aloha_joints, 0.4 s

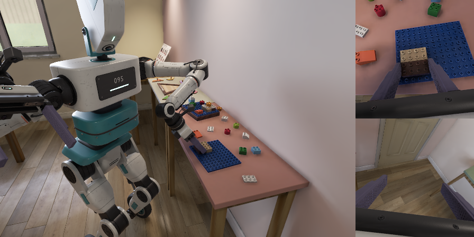R joints -18 69 78 143 -94 98 13, 357 -409 318, 82 -6 -56, 14 -94 31, 128. L joints 94 17 -111 111 -113 103 148, 448 159 30, 37 49 -79, 80 -60 0, 62. Torso joints 295. Base. Camera 775 -547 554, -48 76 -44, 85 53 0
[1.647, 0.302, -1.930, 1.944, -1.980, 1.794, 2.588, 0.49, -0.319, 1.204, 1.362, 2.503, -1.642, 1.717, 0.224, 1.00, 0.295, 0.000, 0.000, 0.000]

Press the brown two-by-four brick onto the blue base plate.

[1.645, 0.302, -1.931, 1.944, -1.981, 1.794, 2.590, 0.60, -0.320, 1.203, 1.362, 2.503, -1.643, 1.717, 0.224, 1.00, 0.295, 0.000, 0.000, 0.000]
